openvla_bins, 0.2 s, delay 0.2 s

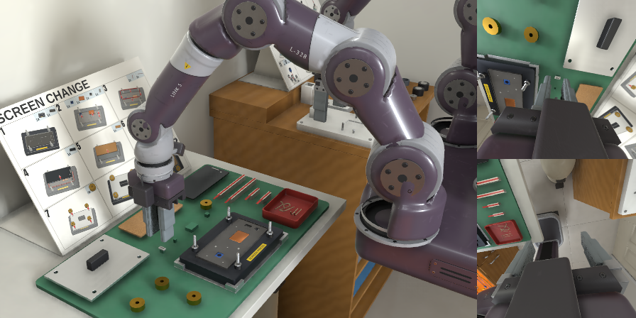R 211 -117 1306, -1 88 47, 54 -39 75, 94. L -148 134 1063, 0 89 46, -85 -24 48, 24. Base. Camera 682, 1 -88 -47

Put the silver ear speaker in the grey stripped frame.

128 128 128 128 128 128 255 128 129 129 128 128 128 65 128 128 128
